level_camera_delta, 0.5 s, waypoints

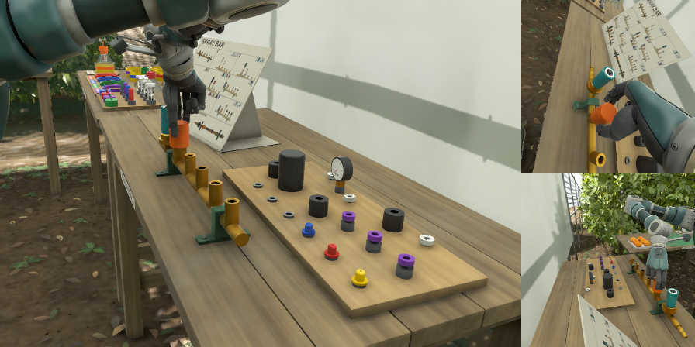R -165 247 948, 0 100 -1, 6 1 100, 49, tips 15 15 124, 23 79 126, 7 79 125, -10 40 66, -21 39 60. Base. Camera 369, 1 34 94, 100 -4 0

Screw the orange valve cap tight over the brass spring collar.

R501500499500500500491t500505500i500495500m500495500r499500500l500500499
